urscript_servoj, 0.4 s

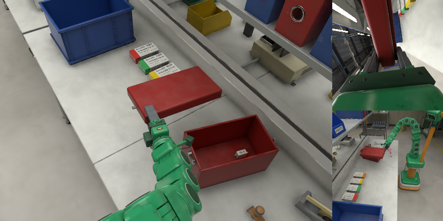R joints -5 4 9 33 -92 -20 -57, 545 316 277, 24 96 -14, -4 -13 -99, 50. Camera 275 -160 992, 36 51 -78, 84 -55 2
servoj([-0.0816, 0.0736, 0.1649, 0.5836, -1.6024, -0.3499, -1.0012])
rq_move(120)

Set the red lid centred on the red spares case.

servoj([0.1728, 0.0906, 0.1399, 0.5726, -1.7179, -0.4100, -0.9841])
rq_move(146)
